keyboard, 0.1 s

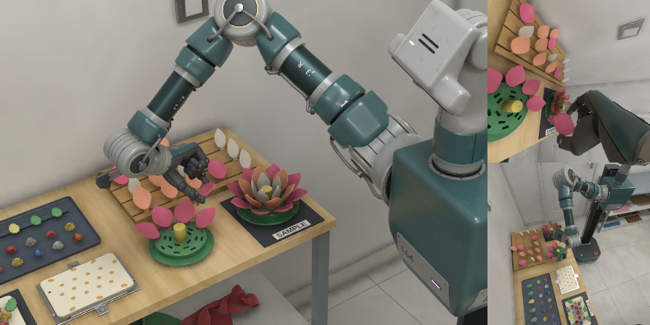R -128 883 1187, 60 80 -2, 10 -4 99, 27, tips 15 18 124, 15 75 125, 6 45 64, -10 42 57, -21 41 52. Base. Camera 1035, -3 57 82, 100 5 0

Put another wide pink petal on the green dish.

> f2 x15
